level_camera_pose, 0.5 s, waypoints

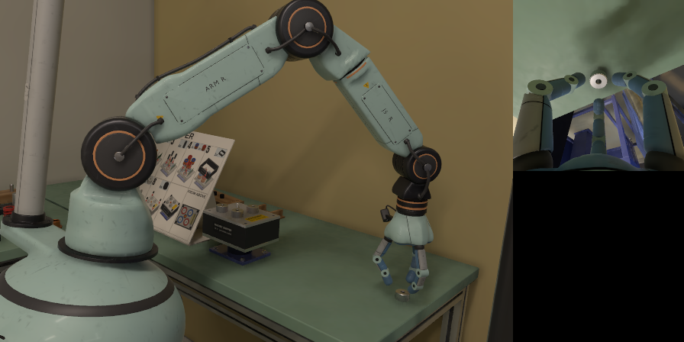R 326 431 959, 1 100 0, 98 -1 -22, 43, tips 0 -29 146, 26 15 147, -25 15 146. Base. Camera 472, 1 22 98, 100 -5 0
R582608490501600500598499478043t500500500i500500500m500500500 B500500500

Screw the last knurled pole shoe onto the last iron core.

R582614490501600501598500479042t500502500i498498500m502498500 B500499500
